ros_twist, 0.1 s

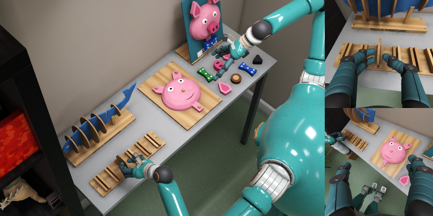R 430 -154 285, 53 40 -75, 37 -90 -22, 126, tips 0 -75 146, 12 74 147, -12 74 147. L 597 300 70, 78 -18 -61, -26 -97 -5, 15, tips 0 17 145, 12 -16 147, -12 -15 146. Base. Camera 77 1021 1778, 25 -50 -83, -89 -46 0

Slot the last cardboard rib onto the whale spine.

right_twist: {linear: {x: 0.000, y: 0.000, z: 0.000}, angular: {x: 0.00, y: 0.00, z: 0.00}}
right_gripper: {position: 0.126}
right_thumb: {thumb_x: 0.000, thumb_y: 0.000, thumb_z: 0.000}
right_index: {index_x: 0.000, index_y: 0.000, index_z: 0.000}
right_middle: {middle_x: 0.000, middle_y: 0.000, middle_z: 0.000}
left_twist: {linear: {x: 0.000, y: 0.000, z: 0.000}, angular: {x: 0.00, y: 0.00, z: 0.00}}
left_gripper: {position: 0.015}
left_thumb: {thumb_x: 0.000, thumb_y: 0.000, thumb_z: 0.000}
left_index: {index_x: 0.000, index_y: 0.000, index_z: 0.000}
left_middle: {middle_x: 0.000, middle_y: 0.000, middle_z: 0.000}
cmd_vel: {linear: {x: 0.000, y: 0.000}, angular: {z: 0.00}}
